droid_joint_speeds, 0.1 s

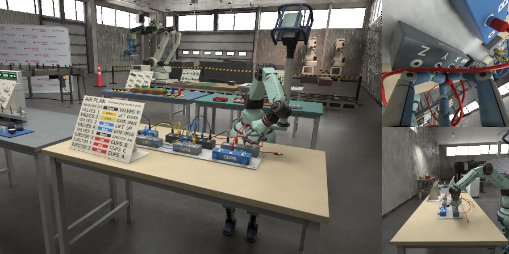R joints -25 39 76 -39 84 125, 501 81 82, -9 -66 -74, 11 -75 66, 9, tips 0 -9 130, 13 7 133, -13 4 133. Torso joints 218. Base. Camera 1881 385 510, -88 -40 -25, -42 91 3

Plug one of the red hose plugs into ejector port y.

[0.00, -0.02, 0.00, 0.00, 0.01, 0.00, 1.00, 0.000, 0.000, 0.000, 0.000, 0.000, 0.000, 0.000, 0.000, 0.000, 0.000, 0.000, 0.000, 0.00]
